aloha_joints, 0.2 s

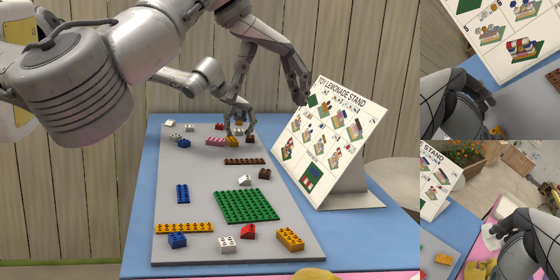R joints 68 68 -34 106 -111 93 -134, 611 -249 350, 0 0 -100, 100 0 0, 104, tips 9 -10 133, 25 112 135, 7 113 135, -11 113 131. L joints 35 64 -46 107 36 -65 62, 669 381 69, 0 0 -100, -99 -16 0, 46, tips 13 -20 134, 25 -82 136, 6 -82 136, -11 -43 71. Torso joints 695. Base. Camera 447 -998 538, 9 94 -34, 100 -8 2
[0.611, 1.113, -0.810, 1.874, 0.633, -1.141, 1.087, 0.45, 0.013, -0.020, 0.134, 0.025, -0.082, 0.136, 0.006, -0.082, 0.136, -0.011, -0.043, 0.071, 1.185, 1.182, -0.594, 1.847, -1.935, 1.617, -2.338, 1.00, 0.009, -0.010, 0.133, 0.025, 0.112, 0.135, 0.007, 0.113, 0.135, -0.011, 0.113, 0.131, 0.695, 0.000, 0.000, 0.000]

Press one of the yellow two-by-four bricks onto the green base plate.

[0.614, 1.169, -0.815, 1.866, 0.751, -1.005, 0.885, 0.62, 0.011, -0.010, 0.134, 0.025, -0.092, 0.136, 0.006, -0.092, 0.136, -0.011, -0.043, 0.071, 1.185, 1.182, -0.594, 1.847, -1.935, 1.617, -2.338, 1.00, 0.009, -0.010, 0.133, 0.025, 0.112, 0.135, 0.007, 0.113, 0.135, -0.011, 0.113, 0.131, 0.695, 0.000, 0.000, 0.000]
